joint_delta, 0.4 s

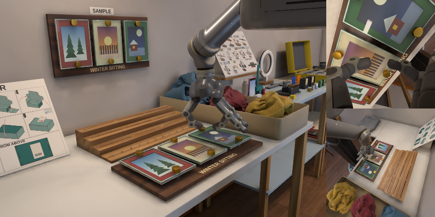R joints 82 81 47 128 88 -63 56, 347 -181 93, -6 -2 -100, -98 -17 6, 34, tips 0 -32 159, 30 119 162, 0 25 160, -30 122 159. Torso joints 988. Camera 16 666 401, 50 -83 -25, -86 -51 -3

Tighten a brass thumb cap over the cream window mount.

R489503489531470494502496t500504499i500507494m500501500r500501499 T501
